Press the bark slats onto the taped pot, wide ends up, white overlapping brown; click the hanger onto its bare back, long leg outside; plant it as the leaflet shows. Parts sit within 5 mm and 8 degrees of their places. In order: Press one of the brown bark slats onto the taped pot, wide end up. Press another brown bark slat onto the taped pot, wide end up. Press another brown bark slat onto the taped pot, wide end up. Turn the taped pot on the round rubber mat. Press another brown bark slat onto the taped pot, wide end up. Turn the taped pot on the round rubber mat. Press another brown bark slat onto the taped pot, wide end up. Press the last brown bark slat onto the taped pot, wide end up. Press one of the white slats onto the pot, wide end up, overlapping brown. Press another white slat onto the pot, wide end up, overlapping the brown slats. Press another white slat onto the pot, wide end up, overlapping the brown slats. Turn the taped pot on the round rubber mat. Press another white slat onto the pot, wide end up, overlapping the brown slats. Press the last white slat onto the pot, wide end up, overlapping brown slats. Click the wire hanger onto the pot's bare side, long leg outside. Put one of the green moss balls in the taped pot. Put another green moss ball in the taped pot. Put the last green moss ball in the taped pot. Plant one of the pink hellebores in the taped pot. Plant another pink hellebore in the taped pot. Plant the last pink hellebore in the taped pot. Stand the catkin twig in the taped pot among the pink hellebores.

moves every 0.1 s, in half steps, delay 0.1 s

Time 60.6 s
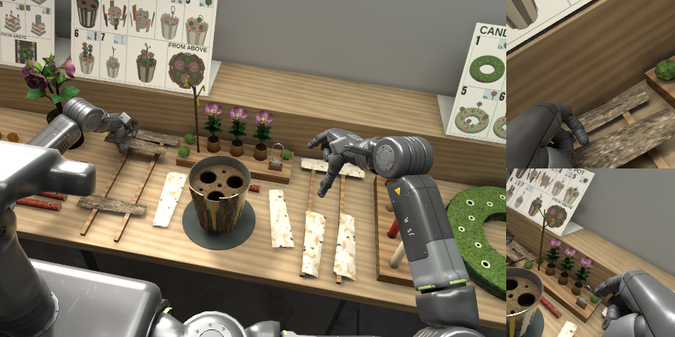C546 R544654401462592511488484598072t515488623i515605624m506544575r490540566l479539560e579644302 L424718478519598500480504402021t517478607i517428608m506455565r490458557l478459552e367685389

L517450461544526508500
L519448460548530510500t501495498i500504498
L519450462550532510500i500505498
L518456464548534508500t501494498i500506498m500500499r500499499l500500499
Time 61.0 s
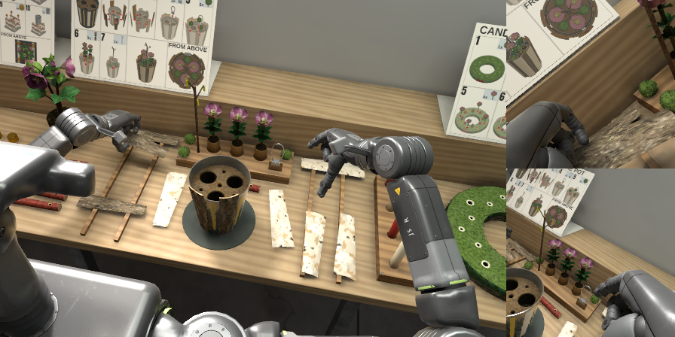C546 R544654401462592511488484598072t515488623i515605624m506544575r490540566l479539560e579644302 L427708472516595525463530412021t517478607i517428608m506455565r490458557l478459552e358689383

L521462463548536508500t501493499i501507498
L521464463548536510500t500492498m500500498
L522468464548536510500i501508497r500499499
L522472465546536509500
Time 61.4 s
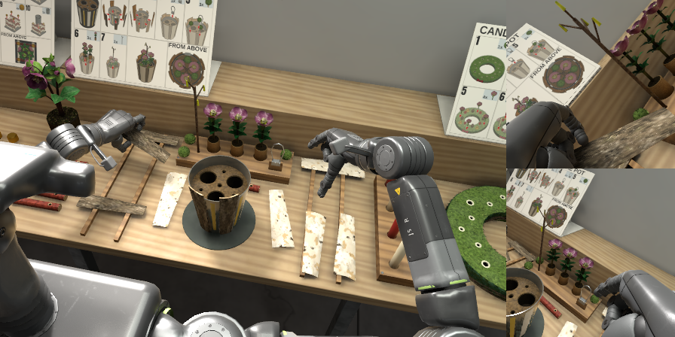C546 R544654401462592511488484598072t515488623i515605624m506544575r490540566l479539560e579644302 L432700466519583552442552438021t518478607i517428608m506455564r490457557l478458551e350691378

L524478464546538509500
L524480464546540509500
L524484464544540508500
L524486464543542506500
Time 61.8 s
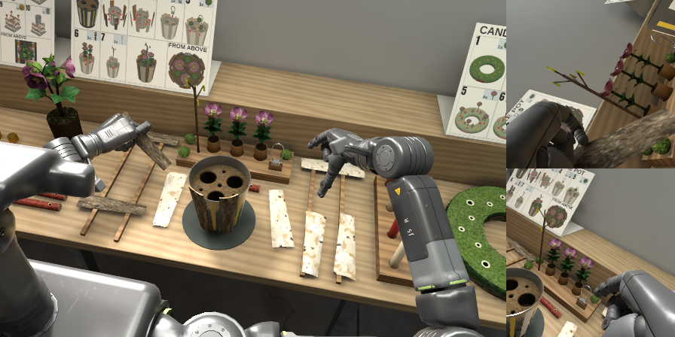C546 R544654401462592511488484598072t515488623i515605624m506544575r490540566l479539560e579644302 L438694460530565570426562475021t518478607i517428608m506455563r490457556l478458551e343688374

L526492465543542506500
L527494468542544507500
L527498468540544507500
L525498467540546507500
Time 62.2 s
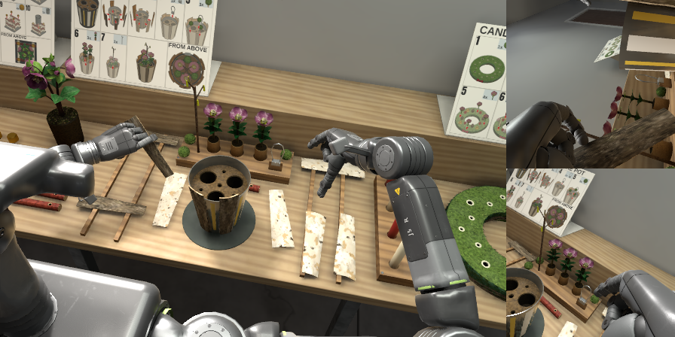C546 R544654401462592511488484598072t515488623i515605624m506544575r490540566l479539560e579644302 L445692453549544575421559516021t518478607i517428608m506455563r490457556l478458551e338677378

L526504465538546506500
L528504466536548505500
L530506466535550505500
L529506468535550505500
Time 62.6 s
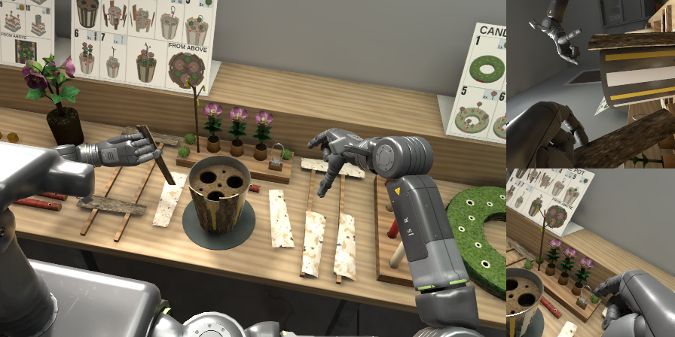C546 R544654401462592511488484598072t515488623i515605624m506544575r490540566l479539560e579644302 L451692445570527566430546555021t518478607i517428608m506455563r490457556l478458551e341668384

L527508468534550506500
L527510468532550506500
L527508469530552505500
L527510469528554504500
